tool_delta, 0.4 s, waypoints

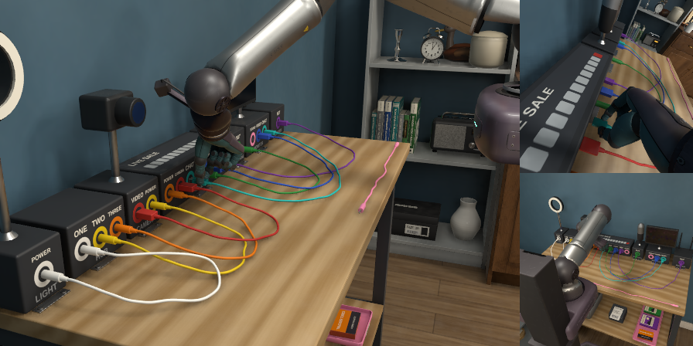R -110 348 1009, -30 95 13, 43 1 90, 4, tips 14 31 124, 16 56 125, 7 46 62, -10 43 56, -22 41 51. Base. Camera 1196, 0 32 95, 100 0 0

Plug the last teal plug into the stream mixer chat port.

R506498502499501500496t509534485i506469483m500500500r500499500l501500501 B500500500
